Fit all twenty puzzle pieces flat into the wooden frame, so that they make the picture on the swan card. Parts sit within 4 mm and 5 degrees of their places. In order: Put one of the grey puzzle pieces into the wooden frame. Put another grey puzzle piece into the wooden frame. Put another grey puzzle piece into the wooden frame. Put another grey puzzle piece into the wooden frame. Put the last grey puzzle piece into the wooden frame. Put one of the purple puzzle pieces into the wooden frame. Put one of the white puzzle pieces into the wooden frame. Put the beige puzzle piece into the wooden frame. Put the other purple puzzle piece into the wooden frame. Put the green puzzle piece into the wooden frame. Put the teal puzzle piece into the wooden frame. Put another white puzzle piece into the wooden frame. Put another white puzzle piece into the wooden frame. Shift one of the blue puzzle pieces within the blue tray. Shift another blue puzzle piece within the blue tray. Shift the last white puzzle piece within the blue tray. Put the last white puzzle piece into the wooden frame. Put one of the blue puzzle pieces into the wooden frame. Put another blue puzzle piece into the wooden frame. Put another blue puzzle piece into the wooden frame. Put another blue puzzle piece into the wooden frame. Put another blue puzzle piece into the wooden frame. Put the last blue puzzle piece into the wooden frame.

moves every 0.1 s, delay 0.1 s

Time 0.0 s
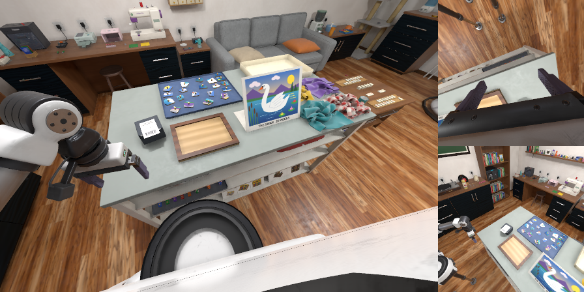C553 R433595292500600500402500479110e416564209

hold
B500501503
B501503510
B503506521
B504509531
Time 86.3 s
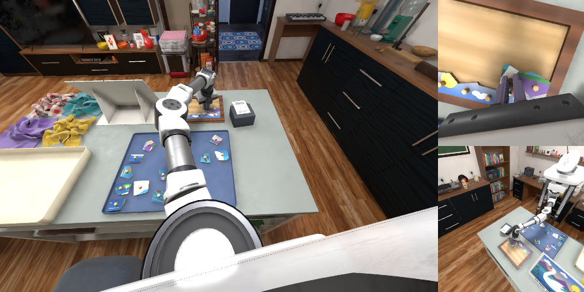C553 R477644433489597521588500548010e464572334

R500501500500500500514
R500501500500500500509
hold
hold
R500499500
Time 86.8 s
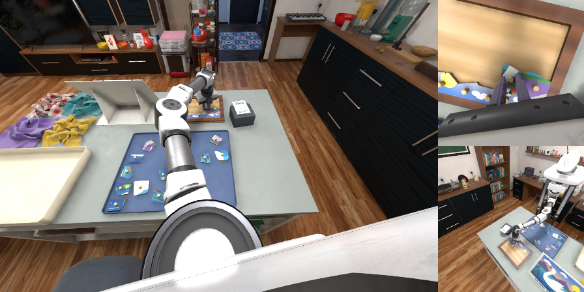C553 R477644432489597521588500548019e464573333

R500492499
R501484496
R504482482498502499500
R509484466494506497505
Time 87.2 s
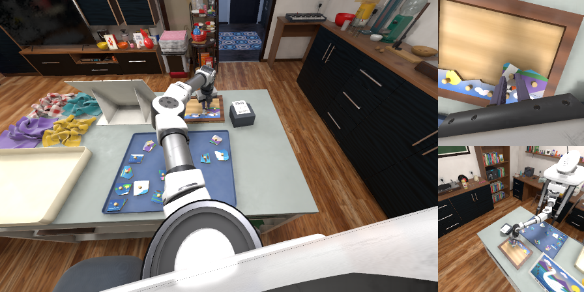C553 R478639429489597520588500547019e460568332

R512489453490511496500
R515495445486515495504
R516500441484517495500
R516500441483518495505
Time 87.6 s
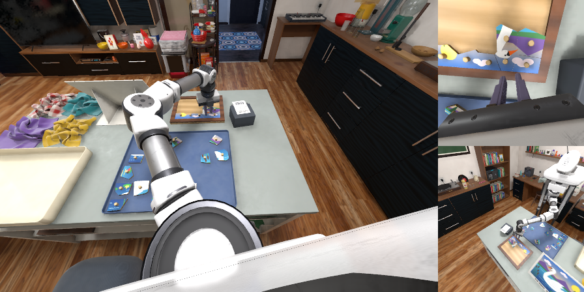C553 R484636407498600504596501528019e447563324

R516500442482518496500
R516500443483517497505
R515501449486513498500
R512503457490509499500
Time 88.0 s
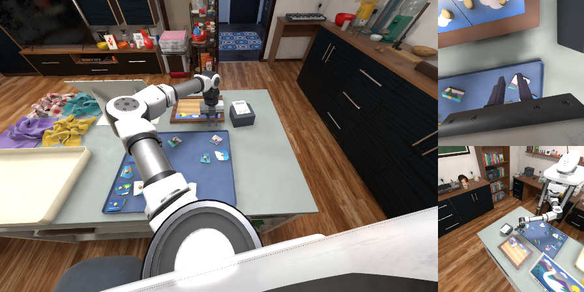C553 R491636385501599483600500506025e443563321

R508505469494505500500
R506506480
R503504490
R501502497
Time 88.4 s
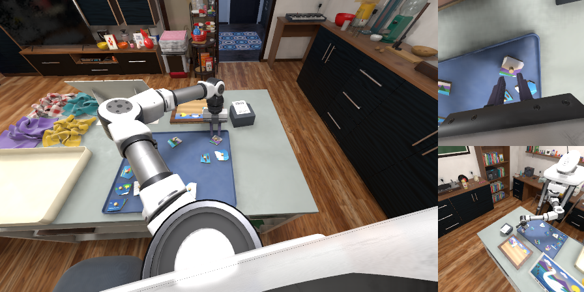C553 R494638373500597476600500500025e439563318

hold
hold
R500505501
R500511502
R501515502
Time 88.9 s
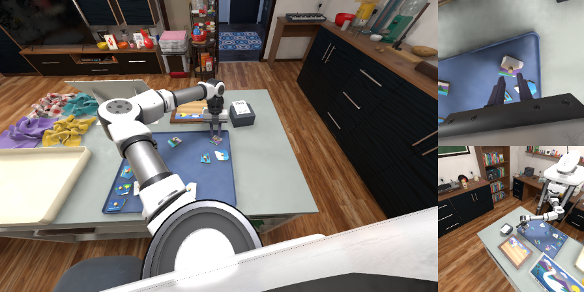C553 R494640373500597476600500500025e440564319

R501515501
R500512500
R500509500500500500475
hold
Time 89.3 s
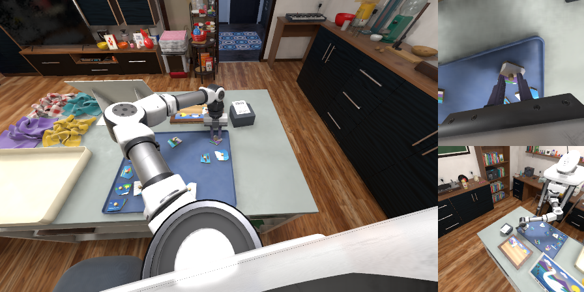C553 R494646374500597476600500500025e440567320

hold
R500500500
hold
hold
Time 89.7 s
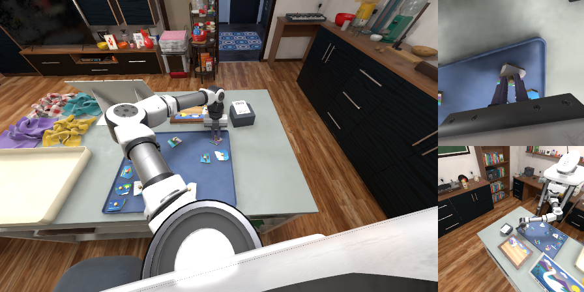C553 R494646374500597476600500500011e440567320

R500499500
R500491500
R498482503500502500500
R492478515500510500500
